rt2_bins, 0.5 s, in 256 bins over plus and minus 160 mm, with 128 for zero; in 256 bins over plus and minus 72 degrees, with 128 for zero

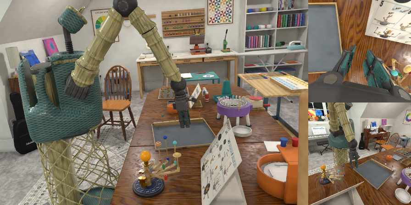R 618 -431 985, 11 -6 -99, -50 -86 0, 32. Base. Camera 132 -1646 1560, 24 92 -32, 96 -27 -8

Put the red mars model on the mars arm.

0 180 206 121 128 129 129 182 128 128 128
